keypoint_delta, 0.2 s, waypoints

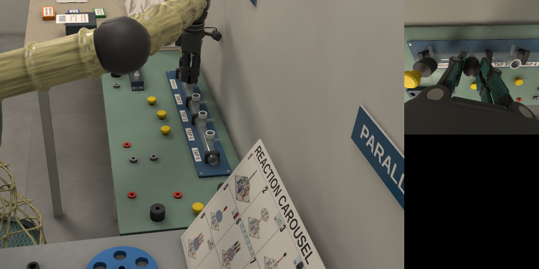R 15 783 1426, 0 100 0, -10 0 -99, 31. Camera 881, 4 58 82, 100 -7 0

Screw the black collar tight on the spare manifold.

R499501501520501486481500509
